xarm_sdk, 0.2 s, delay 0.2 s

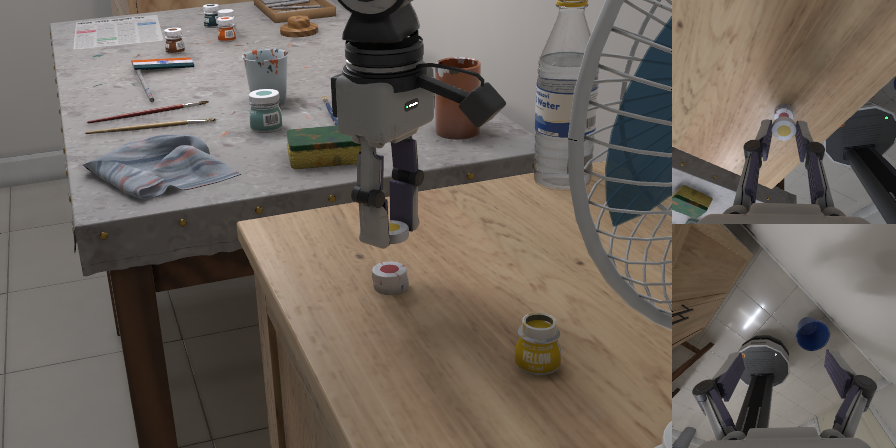R 679 -247 240, 0 0 -100, 0 -100 0, 96. L 564 496 67, 0 0 -100, -20 -98 0, 30. Camera 898 -187 418, -45 79 -42, 88 47 -5
right.set_servo_cartesian([679.1, -247.0, 239.7, 180.0, 0.1, 0.0])
right.set_gripper_position(850)
left.set_servo_cartesian([564.2, 496.5, 66.9, -180.0, -0.2, -11.6])
left.set_gripper_position(269)

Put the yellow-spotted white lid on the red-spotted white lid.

right.set_servo_cartesian([679.6, -247.3, 239.2, 180.0, 0.1, 0.0])
left.set_servo_cartesian([561.5, 497.3, 60.9, -179.8, 0.1, -11.6])
left.set_gripper_position(218)
